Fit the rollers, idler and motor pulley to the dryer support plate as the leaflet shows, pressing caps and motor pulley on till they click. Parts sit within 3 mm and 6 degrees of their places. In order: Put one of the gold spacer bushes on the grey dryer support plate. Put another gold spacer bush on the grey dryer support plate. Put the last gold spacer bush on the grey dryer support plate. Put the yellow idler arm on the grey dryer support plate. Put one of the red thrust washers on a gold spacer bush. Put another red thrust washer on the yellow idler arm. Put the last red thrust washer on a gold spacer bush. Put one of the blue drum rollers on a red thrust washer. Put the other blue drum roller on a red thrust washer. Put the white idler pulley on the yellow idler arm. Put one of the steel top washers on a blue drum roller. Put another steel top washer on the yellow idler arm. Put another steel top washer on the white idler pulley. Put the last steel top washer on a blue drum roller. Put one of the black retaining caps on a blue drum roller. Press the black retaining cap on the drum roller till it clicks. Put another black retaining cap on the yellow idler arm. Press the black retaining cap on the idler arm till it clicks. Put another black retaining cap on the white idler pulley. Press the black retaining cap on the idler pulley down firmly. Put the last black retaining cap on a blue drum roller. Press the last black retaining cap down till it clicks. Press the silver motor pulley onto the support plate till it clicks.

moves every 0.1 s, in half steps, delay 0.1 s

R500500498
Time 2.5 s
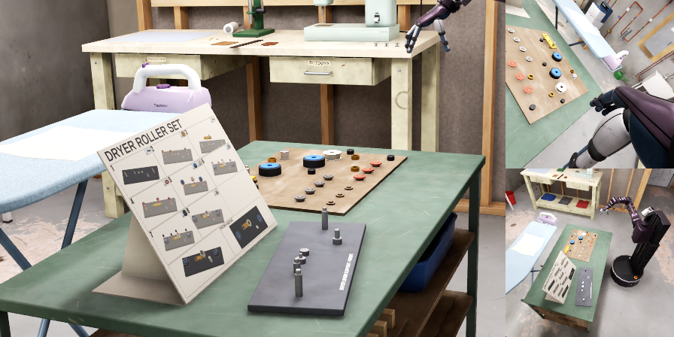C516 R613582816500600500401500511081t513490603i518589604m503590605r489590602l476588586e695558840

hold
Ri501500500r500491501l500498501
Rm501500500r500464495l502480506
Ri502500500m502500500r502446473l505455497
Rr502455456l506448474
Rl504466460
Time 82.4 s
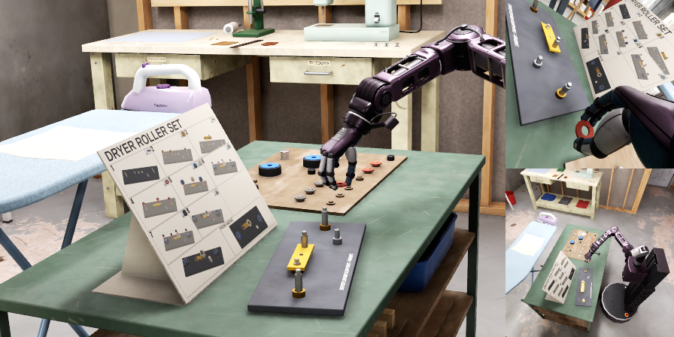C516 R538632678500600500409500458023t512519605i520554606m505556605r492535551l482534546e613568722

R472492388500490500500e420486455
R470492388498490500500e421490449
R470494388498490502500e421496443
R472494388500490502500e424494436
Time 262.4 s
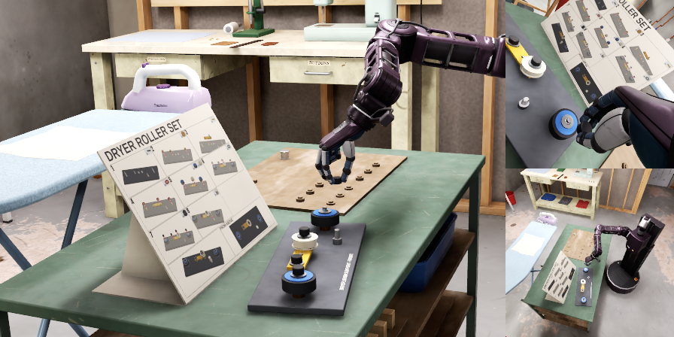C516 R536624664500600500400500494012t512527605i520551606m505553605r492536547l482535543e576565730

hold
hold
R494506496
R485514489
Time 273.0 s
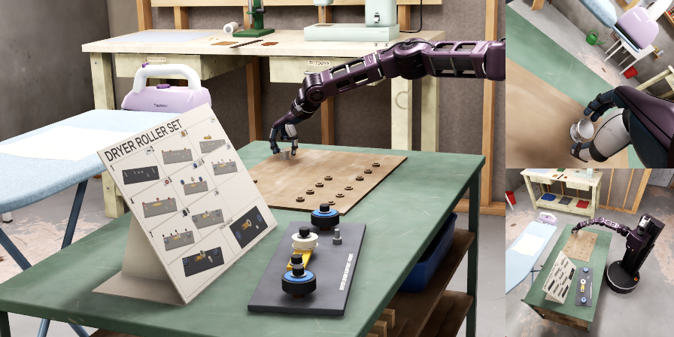C516 R514647809500600500420500560042t513512605i520567606m505566605r492534556l482533550e597583783

hold
hold
R504498498
hold
hold
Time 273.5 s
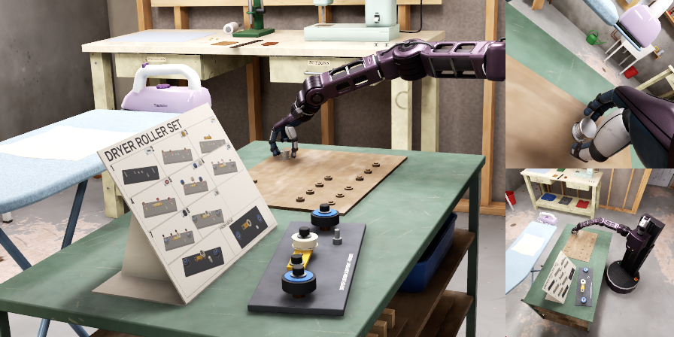C516 R514647809500600500420500560042t513512605i520567606m505566605r492534556l482533550e597584783

Rt500505500i500494500m500495500
hold
Rt500505500i500494500m500495500
Rt500505500i500493500m500495500
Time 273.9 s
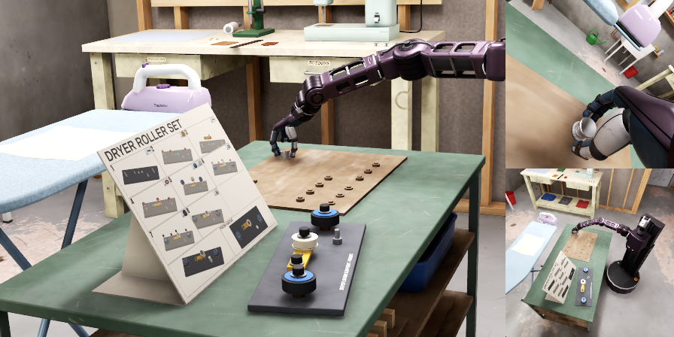C516 R514647809500600500420500560034t513516605i520562606m505562605r492534556l482533550e597583783

Rt500505500i500494500m500495500
Rt500505500i500493500m500495500
Rt500505500i500493500m500495500
Rt500505500i500493500m500495500
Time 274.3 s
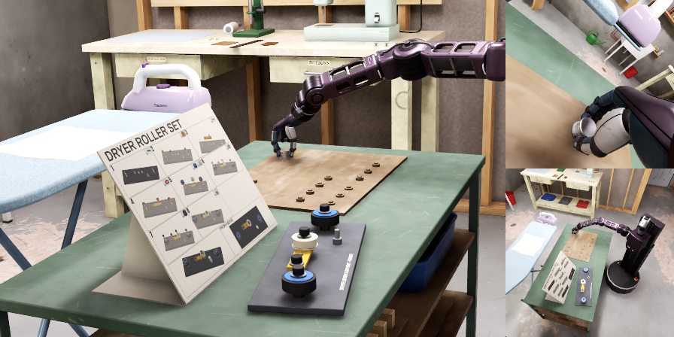C516 R514647809500600500420500560022t513521605i520554606m505557605r492534556l482533550e597583783

Rt500505500i499493500m500495500
Rt500500499i499498499m500495500
Rm500495500
Rt500508498i499494498m500499499
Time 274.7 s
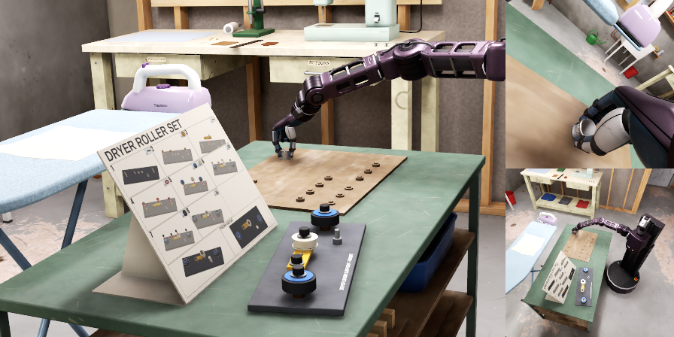C516 R514647809500600500420500560017t512521605i520551606m505552606r492534556l482533550e597583783

Rt501515497i499492498m500498498r500500498l500500499
Rt501517496i499491498m500498498l500500498
R502486496t502514497m500495498r500500497
R503468490500498500500l501500498
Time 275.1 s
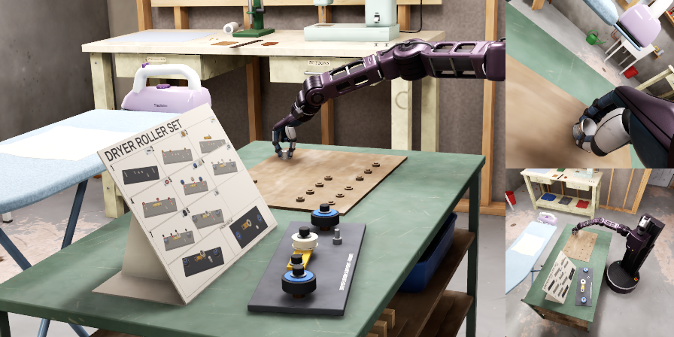C516 R514647809500600500420500560015t512524605i521551606m505552605r492534554l482533548e597583783

R500454472500496500500t502513497i498491497r500500498l501500498
R497450448500494500500t502514496i498491497r500500498
R492458421500490500500r500500498l500500498
R494472401500488500500t503515496i498490497m500494497r500500498l500500498
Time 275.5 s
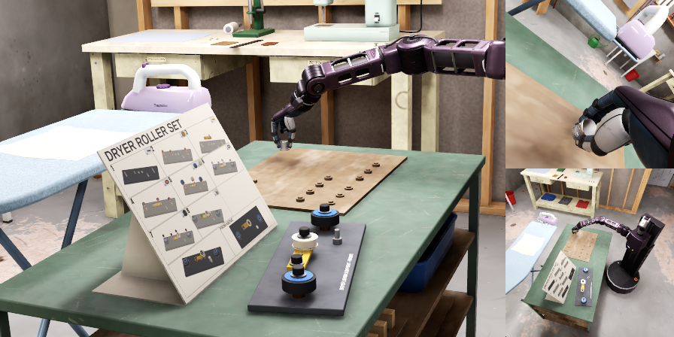C516 R513638802500600500418500557014t512524605i521550606m505552605r492533552l483533546e599581785

R494482389500486500500t503516495m500493497r500500498
R498488388500484500500t503517495r500500498l500501498
R502490386500484500500i497489496e487486483
R504492386500486500500r500501498e481484479
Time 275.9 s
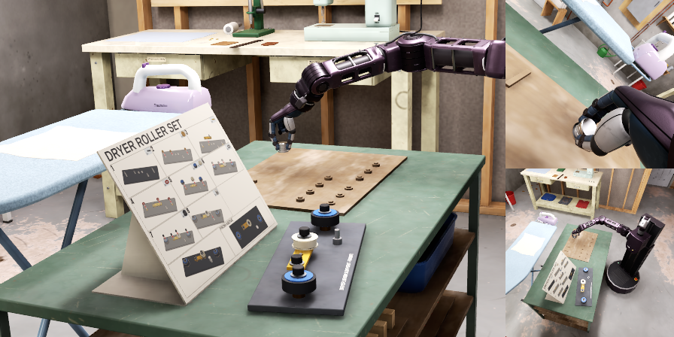C516 R512635779500600501412500548014t512524605i521550606m506552605r492533549l482533544e599579784

R506492386498486500500l500501499e477488477
R508492388498484500500e477490475
R510492388500484500500
R510492388500486500500r499501500
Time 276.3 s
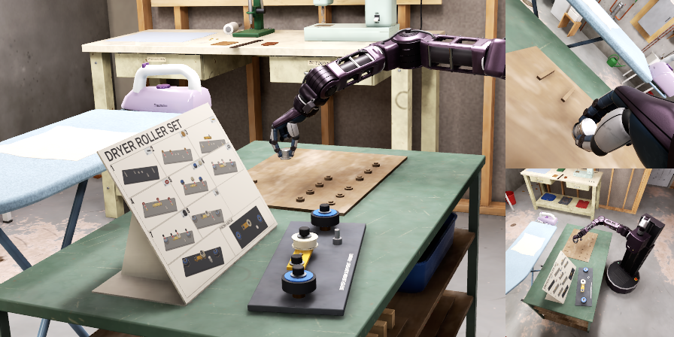C516 R513634756500600500408500539014t512524605i521550606m506552605r492534548l482535543e594576780

R512492387500486498500
R514492389498484498500
R516492389498484500500e471486454
R518492389500486500500t503518495r500501499e471482448
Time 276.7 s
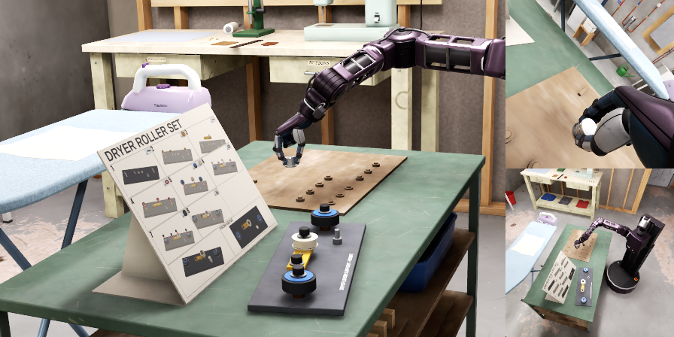C516 R515632732500600500404500528014t512524605i521550606m506552605r491535548l482535543e588574772

R518490389500486500500
R518492389500486500500
R520492389500484500500
R522492389498484500500
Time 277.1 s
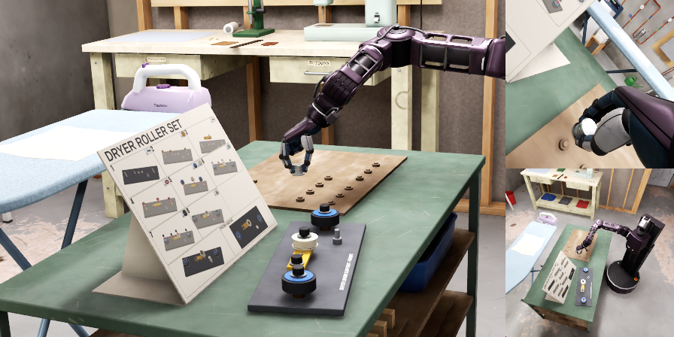C516 R519631709500600500402500519014t512524605i521550606m506552605r492536547l482535543e582571760

R522492391498486500500e480488433
R522490389500486500500e480488423
R522490391500486500500e484492423
R524494391500484500500e488496423
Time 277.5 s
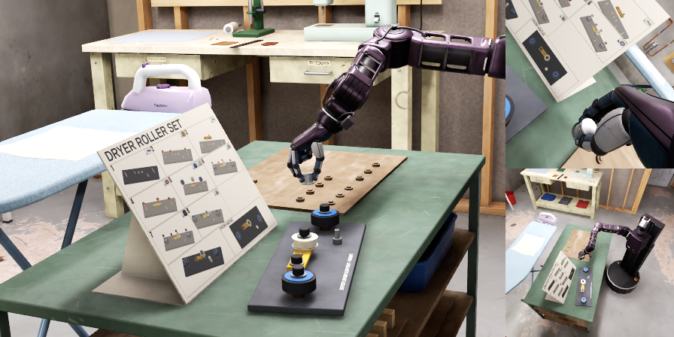C516 R523629686500600500400500508014t512524605i521550606m506552605r492536547l482535543e577569745

R526494391500484502500e492498421
R526494391498486502500e497500420
R526496391498486500500
R526498391500486500500t504518495m499493497r500501500
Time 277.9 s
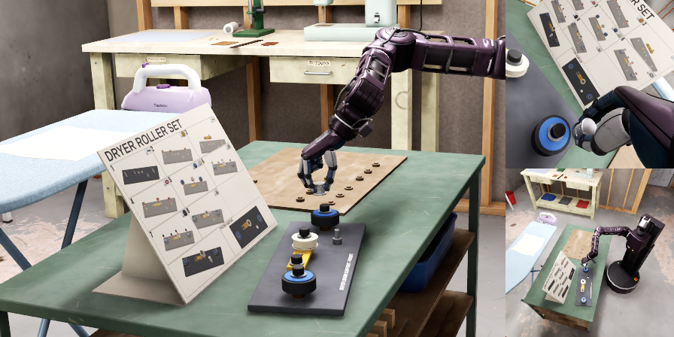C516 R528629663500600500400500497014t512524605i521550606m506552605r492536547l482535543e576569728

R526502397500486500500
R525508409500488502500
R520514431498490502500
R513522455e510512461
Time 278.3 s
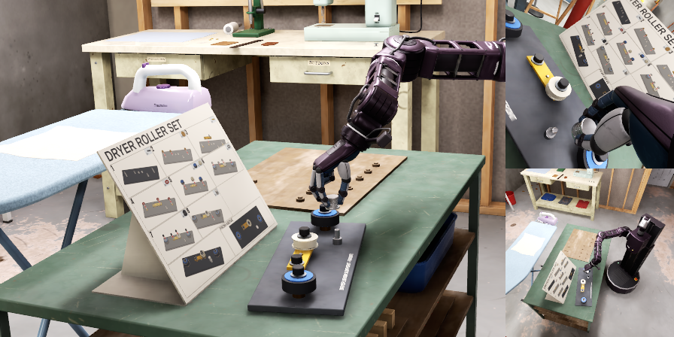C516 R532630643500600500401500488014t513524605i521550606m505551605r492536547l482535543e577572711

R507520476500496500500
R505512490
hold
R502500500
